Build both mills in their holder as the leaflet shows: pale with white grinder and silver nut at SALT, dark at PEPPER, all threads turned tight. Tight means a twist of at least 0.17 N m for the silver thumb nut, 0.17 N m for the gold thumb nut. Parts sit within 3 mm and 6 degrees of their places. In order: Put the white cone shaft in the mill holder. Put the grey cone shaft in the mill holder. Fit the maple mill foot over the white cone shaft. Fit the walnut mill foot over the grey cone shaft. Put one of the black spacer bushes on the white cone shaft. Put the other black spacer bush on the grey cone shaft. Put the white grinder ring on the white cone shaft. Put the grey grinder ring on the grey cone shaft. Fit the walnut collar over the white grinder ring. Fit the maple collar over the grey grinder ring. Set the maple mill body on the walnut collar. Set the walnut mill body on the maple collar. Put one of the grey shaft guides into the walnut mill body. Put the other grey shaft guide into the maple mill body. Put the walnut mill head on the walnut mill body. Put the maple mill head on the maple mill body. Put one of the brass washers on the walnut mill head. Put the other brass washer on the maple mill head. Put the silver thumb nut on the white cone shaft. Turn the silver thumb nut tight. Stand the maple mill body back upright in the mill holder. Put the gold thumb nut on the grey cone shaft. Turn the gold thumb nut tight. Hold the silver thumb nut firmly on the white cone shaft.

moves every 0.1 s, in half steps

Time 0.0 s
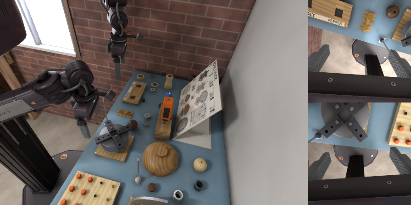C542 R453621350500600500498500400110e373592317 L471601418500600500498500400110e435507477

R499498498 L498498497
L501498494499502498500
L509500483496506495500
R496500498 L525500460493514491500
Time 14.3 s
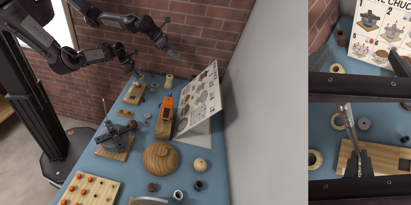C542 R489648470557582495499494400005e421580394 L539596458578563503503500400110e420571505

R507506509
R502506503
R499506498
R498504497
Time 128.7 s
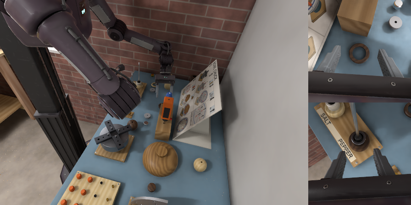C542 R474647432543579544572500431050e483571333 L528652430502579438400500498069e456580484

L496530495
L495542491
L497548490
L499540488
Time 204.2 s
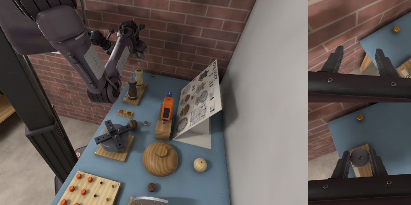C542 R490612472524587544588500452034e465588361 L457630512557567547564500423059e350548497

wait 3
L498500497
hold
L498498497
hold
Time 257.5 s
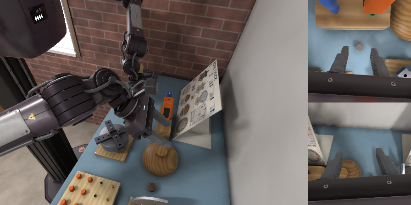C542 R519590319574567496494500400060e404574282 L504634392532594492476500403040e479536465

L490542503508498529500e506514462
L490542503508498529500
L490540503508500529500
L491534502505500526500
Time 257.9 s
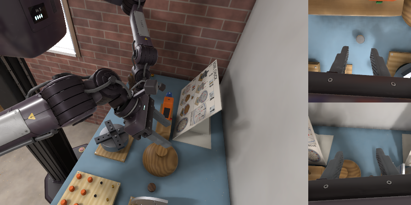C542 R519590319574567496494500400060e404574282 L502644392510599498476501403040e480539457

L493526501503500520500
L494514502503500510500
hold
L497498502500500500500
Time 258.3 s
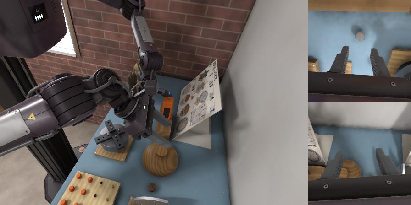C542 R519591319574567496494500400060e404574282 L501648392500600500476500403040e480542452

hold
L500502503
L502518503
L503538500
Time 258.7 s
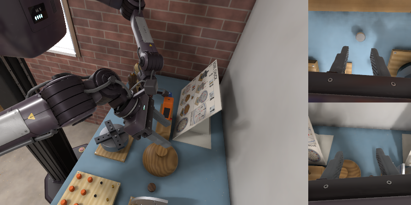C542 R519590319574567496494500400060e404574282 L502650392500600500476500403040e480543452

L504556499
L507562499e490530465
L506552501e491524466
L503536500499500498494
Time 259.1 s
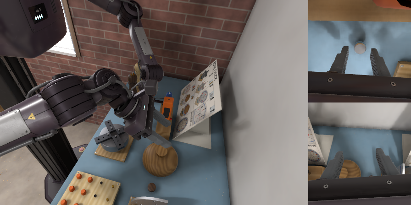C542 R519591319574567496494500400060e404574282 L503663391500600501476501403040e478549445

L498522501
L497512502
L500504503500500500500
hold
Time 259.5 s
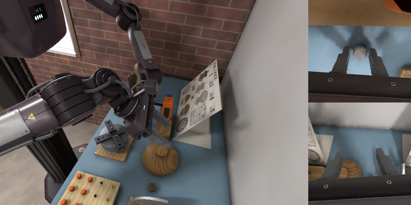C542 R519590319574567496494500400060e404574282 L504666391500600500476500403034e477551444

L498498501500500500494
hold
L497498502500500500494
L497498502
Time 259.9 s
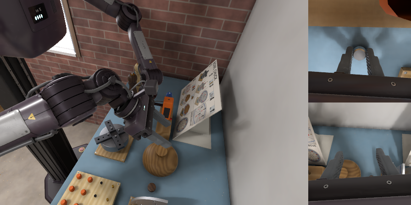C542 R519591319574567496494500400060e404574282 L504666391500600500476500403025e477551444

L497498502500500500494
hold
L498498501
L498496501
L498478504
L497460510500498500500
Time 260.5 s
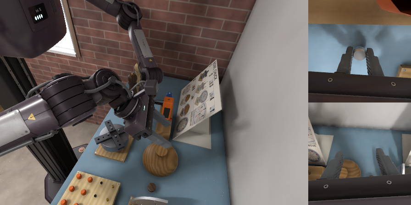C542 R519591319574567496494500400060e404574282 L504663391500600500476500403024e478550445

L493444531500494500500
L488436553500488500500e508462569
L486430567500484500500e502456582
L483426576500484500500e493456586
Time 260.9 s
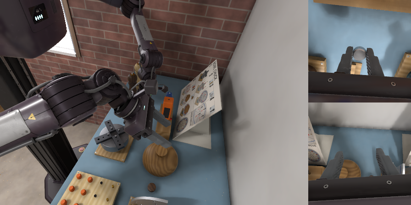C542 R519590319574567496495500400060e404574282 L501649403501600501486501401024e479542460

L484424578500484500500e485456588
L483426576498482501500e478456583
L483426576501482502500
L483426576501484502500
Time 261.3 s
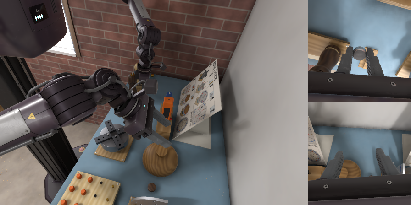C542 R519590319574567496494500400060e404574282 L498632420501600500499500400024e474532480

L483428576500484500500
L481432580500482500500
L481440586501480502500
L480448592501480502500
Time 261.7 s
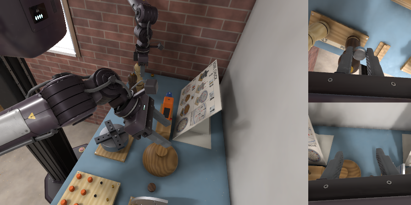C542 R519590320574567496495500400060e404574282 L494617439500600501514500401024e462524497

L481460596500478500500
L479470600500478500500
L479478600500478500500
L481484596500478500500
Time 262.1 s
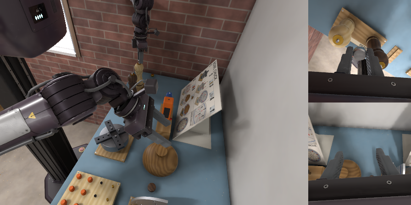C542 R519590320574567496495500400060e404574282 L490611461501600500531500405024e443520510

L483490576500482500500
L488492550501488502500
L493494523501494502500
hold
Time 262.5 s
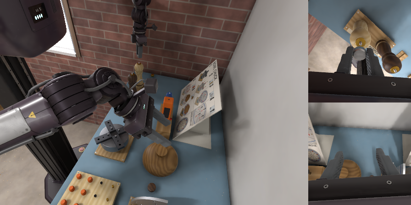C542 R519590320574567496494500400060e404574282 L488610471500600500538500408024e434519514

hold
hold
hold
L497498500
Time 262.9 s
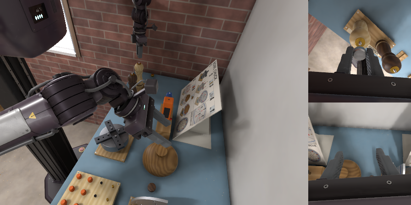C542 R519590320574567496494500400060e404574282 L488610471500600500538500407024e434519514

hold
hold
hold
L498506497500490500500
L498514497502480499500
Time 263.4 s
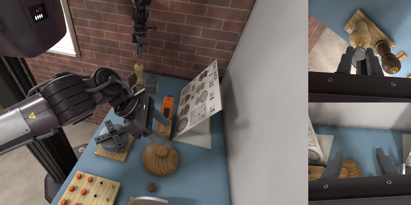C542 R519590320574567496494500400060e404574282 L488611471500600500541500409024e434519514

L497518500502476499500
L497520500500474500500e510498497
L499518498499474498500
L500514497499478498500
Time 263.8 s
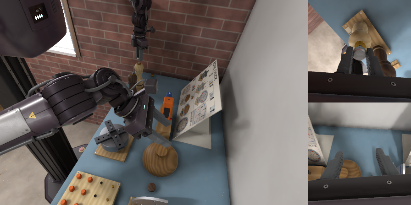C542 R519590320574567496494500400060e404574282 L489615471500600500558500418024e435519513

L496510498500488500500
L496504498
L497504500
L497504500
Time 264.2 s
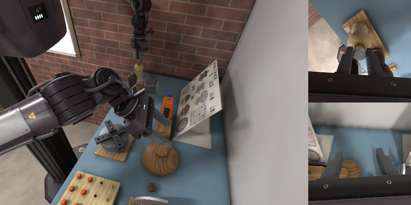C542 R519590320574567496494500400060e404574282 L489617471500600500562500422024e435520513

L497504500
L499504498
hold
hold
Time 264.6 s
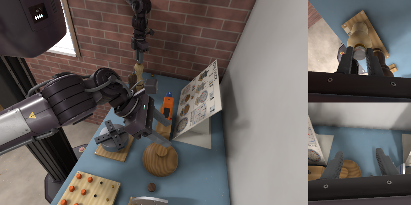C542 R519590320574567496494500400060e404574282 L489618471500600500562500422024e436520513

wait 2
L497500500
L497502500500508500500
L497504500500546500500
L497504500500588500500
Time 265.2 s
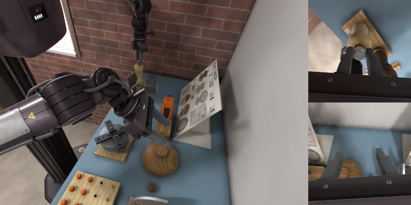C542 R519590320574567496494500400060e404574282 L489618471500600500549500413024e436520513

L497504500500606500500
L498504501500608500500
L496504501500610500500e508494497
L496504501501610502500
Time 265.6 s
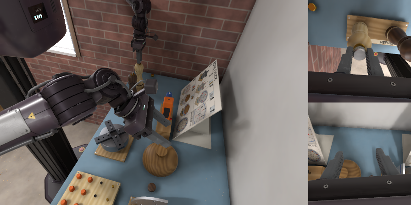C542 R519590320574567496495500400060e404574282 L489618471500600500470500405024e436519513

L497504500501610502500
L497504502500610500500
L497504502500610500500
L496504501502610499500
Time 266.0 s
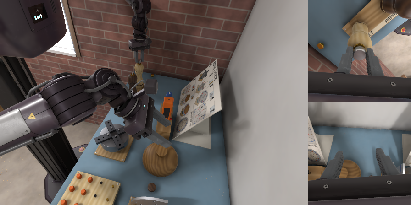C542 R519590320574567496494500400060e404574282 L489619471500600500409500459024e436519513

L496504501502610499500
L498504501501608502500e509494498
L498504501501608502500
L497504502500610500500
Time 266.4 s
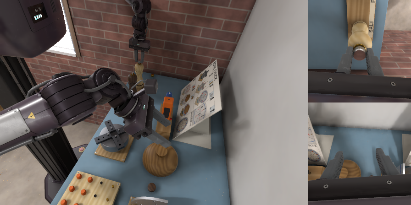C542 R519590320574567496494500400060e404574282 L489619470500600500408500539024e437519513

L496504501500610500500
L496504501500610500500
L496504501500610500500e509496495
L498504501500608500500
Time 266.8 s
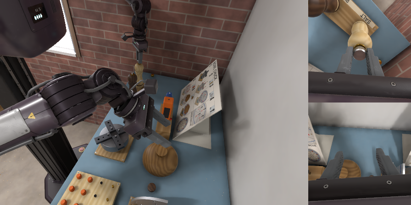C542 R519590320574567496494500400060e404574282 L488619471500600500468501595024e436518513

L498504501503610500500
L496504501503610500500
L496504501500610500500
L496504501500610500500e508494497
